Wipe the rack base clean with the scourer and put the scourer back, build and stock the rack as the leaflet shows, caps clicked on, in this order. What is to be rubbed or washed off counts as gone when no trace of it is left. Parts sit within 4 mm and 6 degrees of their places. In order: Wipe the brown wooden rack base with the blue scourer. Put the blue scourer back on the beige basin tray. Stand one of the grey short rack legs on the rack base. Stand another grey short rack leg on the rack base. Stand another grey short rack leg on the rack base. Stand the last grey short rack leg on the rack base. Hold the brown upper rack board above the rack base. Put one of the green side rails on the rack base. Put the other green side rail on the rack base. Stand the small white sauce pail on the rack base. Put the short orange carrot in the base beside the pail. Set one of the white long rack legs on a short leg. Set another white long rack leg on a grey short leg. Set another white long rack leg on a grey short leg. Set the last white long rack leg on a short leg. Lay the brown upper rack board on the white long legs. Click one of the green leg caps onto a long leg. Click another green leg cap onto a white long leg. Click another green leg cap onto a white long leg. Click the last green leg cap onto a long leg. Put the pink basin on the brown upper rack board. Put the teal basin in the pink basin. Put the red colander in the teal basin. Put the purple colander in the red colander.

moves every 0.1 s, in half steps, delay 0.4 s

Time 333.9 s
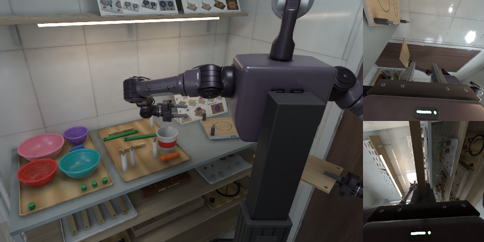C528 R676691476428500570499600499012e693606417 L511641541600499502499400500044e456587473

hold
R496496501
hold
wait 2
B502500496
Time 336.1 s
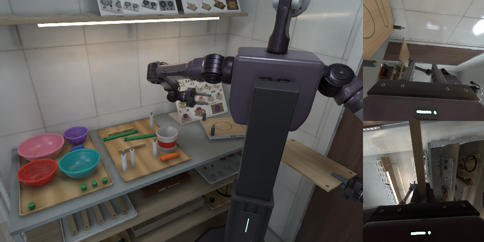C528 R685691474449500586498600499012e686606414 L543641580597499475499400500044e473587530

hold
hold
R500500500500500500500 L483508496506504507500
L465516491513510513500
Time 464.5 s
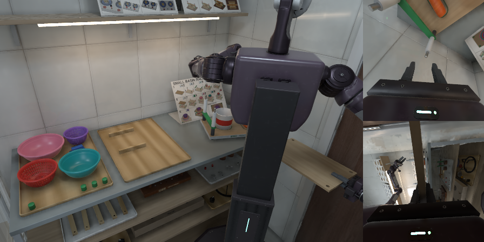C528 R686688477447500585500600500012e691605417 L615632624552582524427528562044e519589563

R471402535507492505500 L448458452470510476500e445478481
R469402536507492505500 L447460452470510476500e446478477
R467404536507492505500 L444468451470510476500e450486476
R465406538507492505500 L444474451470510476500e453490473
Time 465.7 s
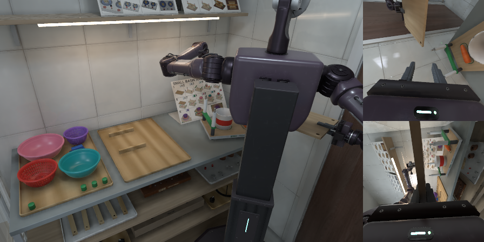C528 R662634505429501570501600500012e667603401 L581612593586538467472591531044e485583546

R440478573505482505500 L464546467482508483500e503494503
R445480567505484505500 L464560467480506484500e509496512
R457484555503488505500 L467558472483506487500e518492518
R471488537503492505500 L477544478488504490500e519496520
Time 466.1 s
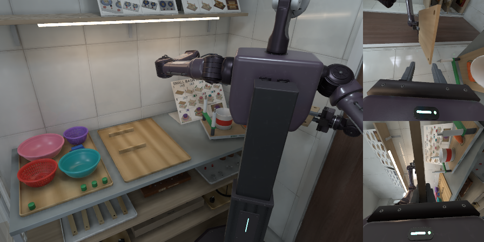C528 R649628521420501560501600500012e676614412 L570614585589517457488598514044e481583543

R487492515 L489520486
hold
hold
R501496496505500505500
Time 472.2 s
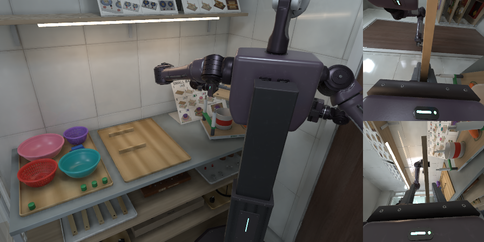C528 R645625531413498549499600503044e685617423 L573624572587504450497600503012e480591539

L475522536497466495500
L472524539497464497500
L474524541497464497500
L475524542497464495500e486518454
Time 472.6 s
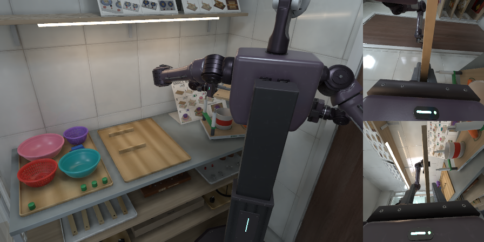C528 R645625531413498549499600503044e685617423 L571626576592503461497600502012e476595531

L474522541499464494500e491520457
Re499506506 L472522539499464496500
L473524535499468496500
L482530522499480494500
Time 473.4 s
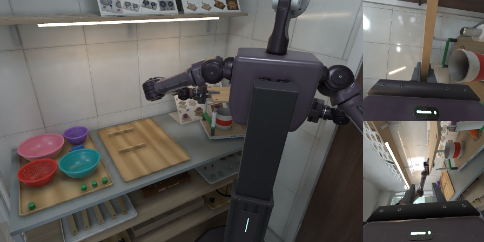C528 R645625531413498549499600503044e684618423 L559639595599504515496600498012e471603511

hold
hold
L501494496
L502498498501500496500
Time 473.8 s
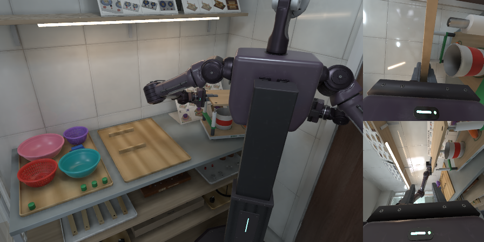C528 R645625531413498549499600503044e684618423 L559644596598504518496600498012e472605512

L500502498
L500506498503498497500
L500510498
L500508498502498498500
hold
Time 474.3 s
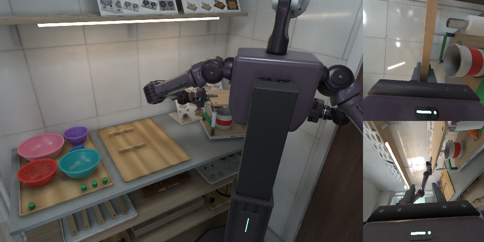C528 R645625531413498549499600503044e684618423 L559644596598504518496600498012e472605512

hold
L501500496498500500500
hold
L499494496
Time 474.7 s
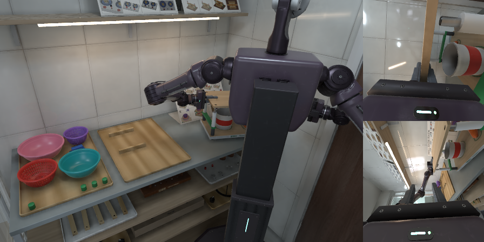C528 R645625531413498549499600503044e684618423 L559646596598503519497600501012e472606512

L500484498
L500478498
L500474498501500496500
L499478496
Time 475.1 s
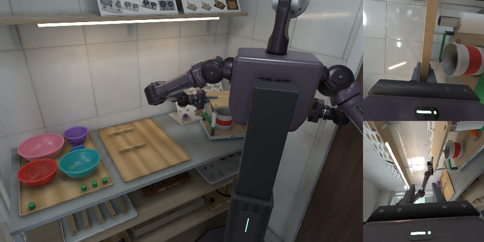C528 R645625531413498549499600503044e684618423 L559646596598503519497600501012e472606512

hold
hold
hold
hold
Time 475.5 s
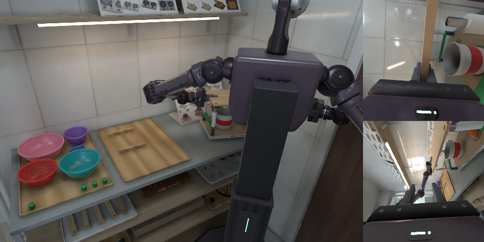C528 R645625531413498549499600503044e684618423 L559643596598505519495600499012e471604511

hold
L500492498
L500490498
hold
hold
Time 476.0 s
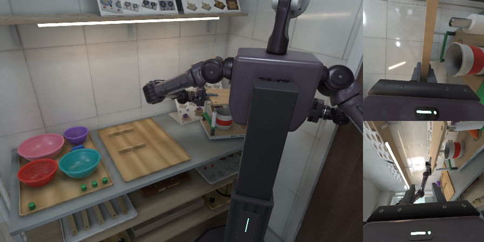C528 R645625531413498549499600503044e684618423 L559642596598505519495600500012e471604511

hold
L500502498501500496500
L500508498
L502510498
L501508496
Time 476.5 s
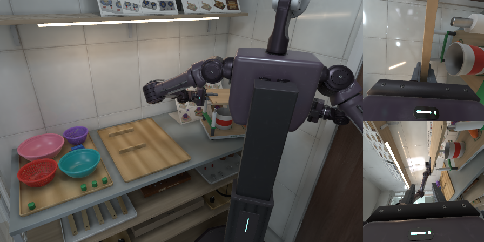C528 R645625531413498549499600503044e684618423 L559642596598505519495600500012e471604511

L501510496499500496500
L501510496
L502502498
hold
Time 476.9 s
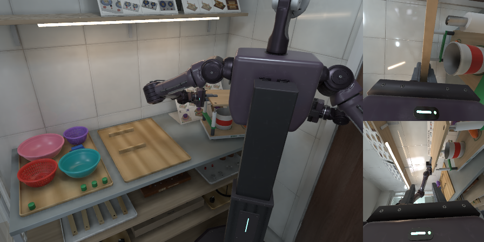C528 R645625531413498549499600503044e684618423 L558644596598505519495600500012e472605512

hold
hold
L499498496
L499502496503502493500
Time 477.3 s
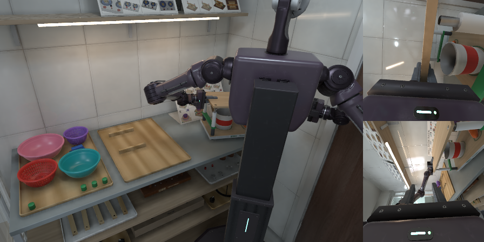C528 R645625531413498549499600503044e684618423 L559647596598506519494600499012e472605512

L499504496
L500504498502500491500
L502504498502500491500
L501506496
L501506496503500493500
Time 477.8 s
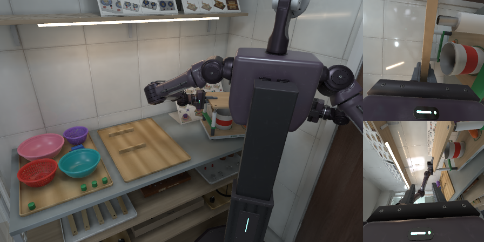C528 R645625531413498549499600503044e684618423 L558648596598505518495600499012e473606513

L501504496502500491500
L502504498
L500506498501500494500
L499506496
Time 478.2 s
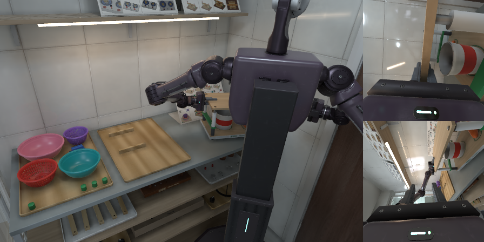C528 R645625531413498549499600503044e684618423 L558650596598504518496600500012e474608513

L501504496500500492500
L501506496
L502506498503500493500
L502506498
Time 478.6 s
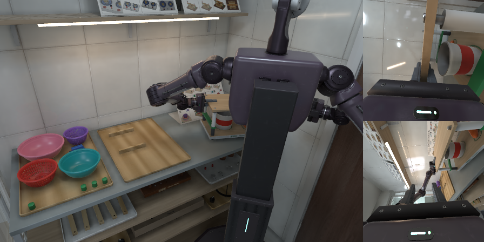C528 R645625531413498549499600503044e684618423 L558653596598502518498600500012e475609514

L500504498
hold
hold
hold
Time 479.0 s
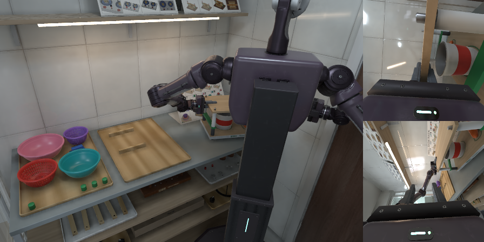C528 R645625531413498549499600503044e684618423 L559655596598500518500600501012e476611514

L499500496501500496522
hold
hold
hold
hold
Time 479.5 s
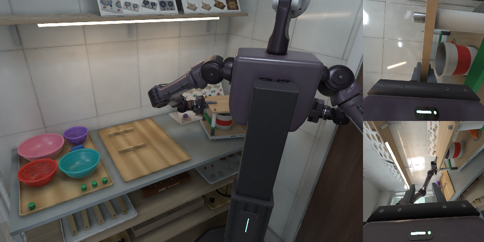C528 R645625531413498549499600503044e684618423 L558655596598500518500600500012e476611515

hold
hold
L480500494
L455500491
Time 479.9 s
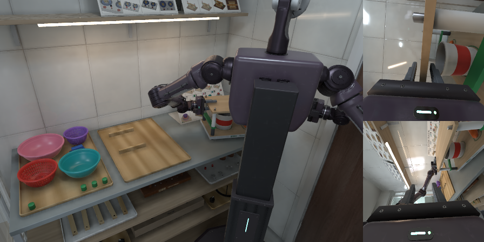C528 R645625531413498549499600503044e684618423 L558655596598498518502600501034e476611514

L440500489
L435500486
L442500486
L453500490
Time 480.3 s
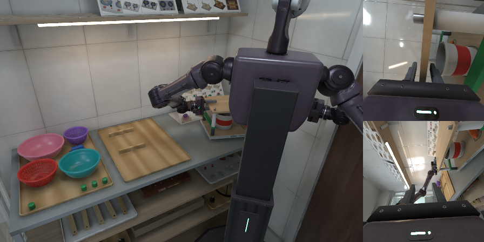C528 R645625531413498549499600503044e684618423 L555656595598498518502600501034e475610514

L474498493
L491498498
hold
hold
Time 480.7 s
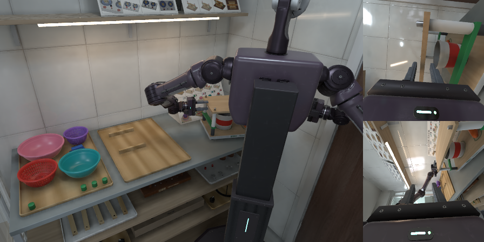C528 R645625531413498549499600503044e684618423 L542656593598498518502600501034e472606512

hold
hold
hold
L501500496
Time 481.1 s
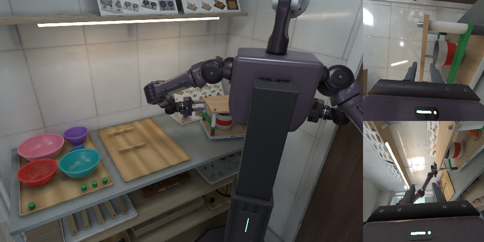C528 R645625531413498549499600503044e684618423 L540656593598498518502600501034e472605512

hold
L502500498
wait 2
L480504476507508505508
L456508450513514512500
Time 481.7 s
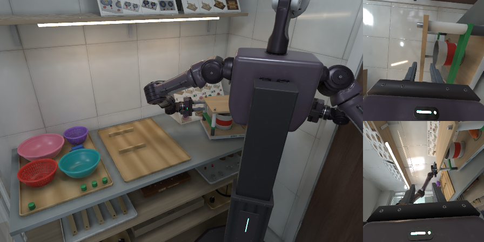C528 R645625531413498549499600503044e684618423 L540656593598498518502600501034e472605512

L438512434516518517500
L432516423519522520500
L427516422521522522500
L430514423519522520500
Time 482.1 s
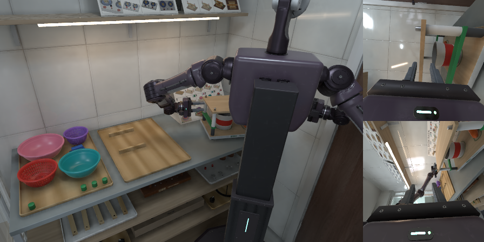C528 R645625531413498549499600503044e684618423 L536657588599501513498600506034e470601512

L445510436516520515500
L459506454513514512500
L465506461511512512500
L467506460508512510500
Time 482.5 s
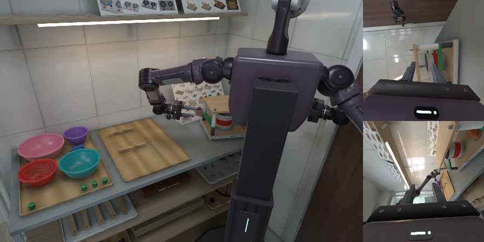C528 R645625531413498549499600503044e684618423 L520661571599516498485597521042e465585513

L469506462508510508500
L471506461508510508500
L471506463508510510500
L472506465508512510500
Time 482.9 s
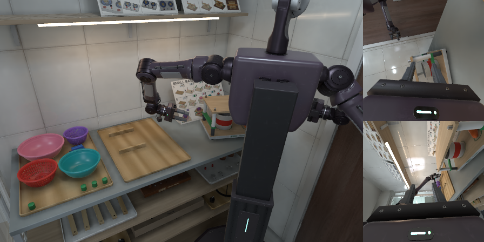C528 R645625531413498549499600503044e684618423 L511663563596525491479593531042e464578515

L471508461508512508500
L455510446513516513500
L435516428516522519500
L427516422519524520500
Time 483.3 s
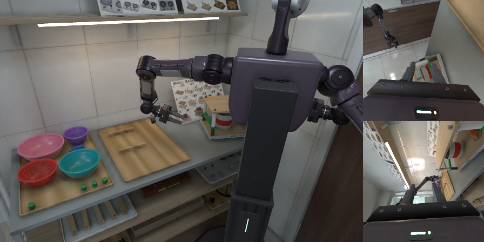C528 R645625531413498549499600503044e684618423 L504665555593533486475589538042e464577517

L427516422521524520500
L426518422519524522500
L426518424519524522500
L424518425519524522500
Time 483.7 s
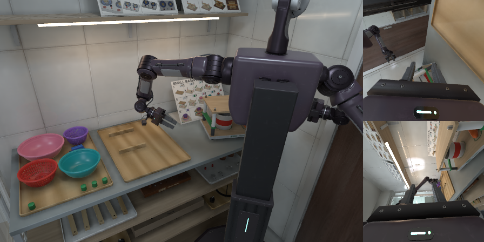C528 R645625531413498549499600503044e684618423 L491668542586546478470580552042e464576517

L422516425519524522500
L424516427519522520500
L422516427521522520500
L422516427521522522500
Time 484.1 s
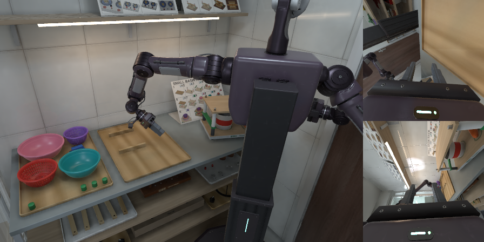C528 R645625531413498549499600503044e684618423 L474672525572563472469566569042e462570509

L423514429519522522500e496470452
L423514429519522522500e499480457
L423516429521522522500
L422514427519522522500
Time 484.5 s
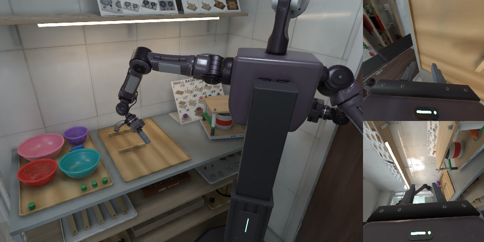C528 R645625531413498549499600503044e684618423 L457676509556578472473550583042e460563500

L423512429519522522500
L423514431521524522500
L421514431521524522500
L421512431521522522500e504506452
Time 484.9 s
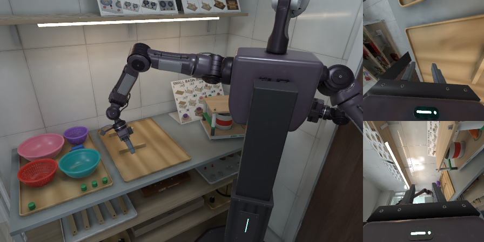C528 R645625531413498549499600503044e685618423 L439680493538589476481533593042e460558491

L424512433519520522500e504516446
L427510438519520520500e509524437
L432508443518520518500e513542421
L443508447516518517500e518554422
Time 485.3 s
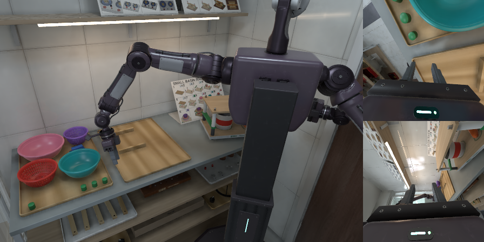C528 R645625531413498549499600503044e685618423 L422683478520597486495516599042e461557482

L455508455511514514500e514552444
L471504470506508511500e512532469
L490500490503504505500
L500498500
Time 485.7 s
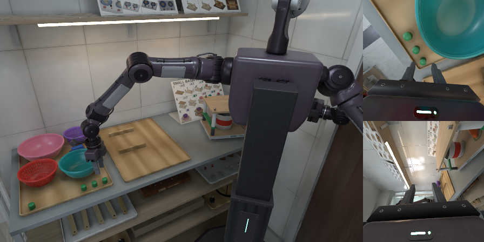C528 R645625531413498549499600503044e685618423 L407686465505600497508502600042e464566467

hold
hold
hold
hold
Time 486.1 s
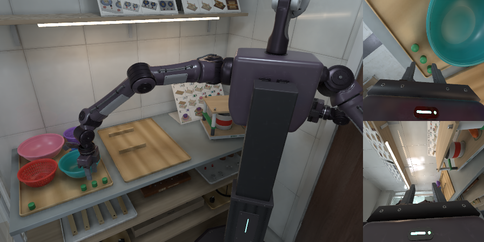C528 R645625531413498549499600503044e685618423 L403687461500600500512500599042e465570463

L502498502
hold
L502498502
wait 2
L502518498e505532495
L502540498e505564497
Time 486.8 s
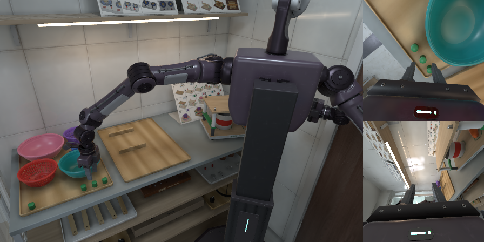C528 R645625531413498549499600503044e685618423 L403687462500600500512500599042e465570463

L502548500500498500500e507576505
L502546500e507574515
L502538500e507564521
L504526499498500500460e505548521
L504514499498500500460
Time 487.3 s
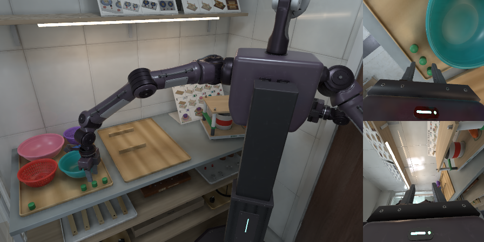C528 R645625531413498549499600503044e685618423 L403693461500600501512499599042e466581463

L504504499500500500460
L502500500
L502498500500500500460
L500498500
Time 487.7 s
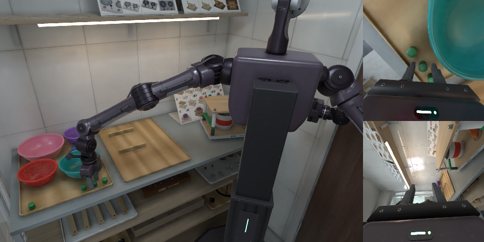C528 R645625531413498549499600503044e685618423 L403700462500600500511500599042e468592467

hold
hold
hold
hold
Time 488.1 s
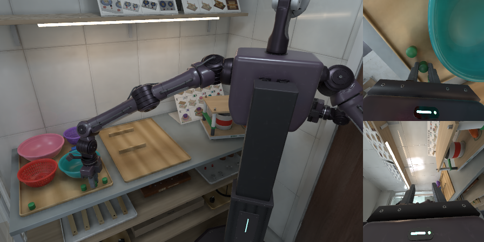C528 R645625531413498549499600503044e685618423 L403701461500600500511500599023e468592468

hold
L504470501e504482471
L510442506e510460444
L528440525500502500500e518448433
L548454549500506500500e523452436
L564464568500508500500e521462446
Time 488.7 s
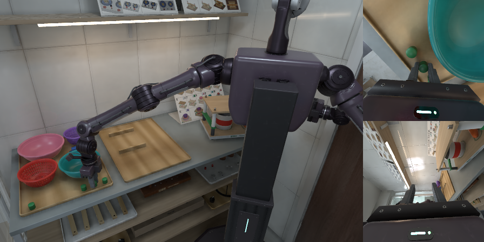C528 R645625531413498549499600503044e685618423 L403700462501600500511500599023e468591465

L571470579502508500500e518462461
L573472582502508500500e506448480
L573474580500508500500e494438499
L575476580500508498500e488438513
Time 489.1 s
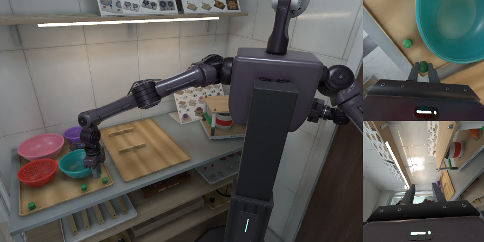C528 R645625531413498549499600503044e685618423 L410689469500600499514501599023e473581451

L575474580502508498500e485438526
L575474580502508500500e483436536
L575474580502508500500e483444543
L576474577500508498500
